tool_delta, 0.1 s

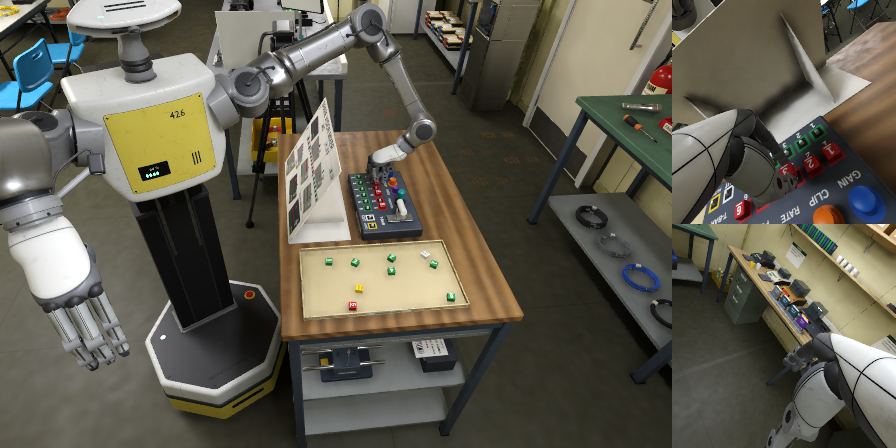R -299 476 312, 0 100 0, 57 0 -82, 104, tips 9 -10 133, 25 112 135, 7 113 135, -11 113 131. L 163 826 1087, -5 100 -1, 99 5 14, 4, tips 16 -37 134, 17 -66 135, 7 -49 68, -11 -47 60. Base. Camera 899, 2 69 73, 100 -3 0

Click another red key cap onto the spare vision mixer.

R500500500 L500499503500500500496t504465483i507535482m500500500r500501500 B500500500
